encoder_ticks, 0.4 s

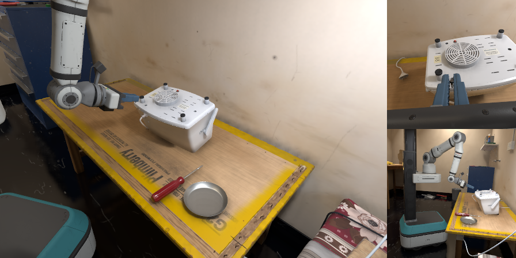R joints 58 58 137 153 84 -6, 402 -356 199, 82 -46 -33, -50 -87 -1, 7. Torso joints 368. Base. Camera -262 -711 528, 83 18 -52, 23 -97 4
2705,2705,3611,3792,3004,1976,7,368,0,0,2048

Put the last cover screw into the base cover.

2670,2721,3546,3822,2963,2004,0,368,0,0,2048
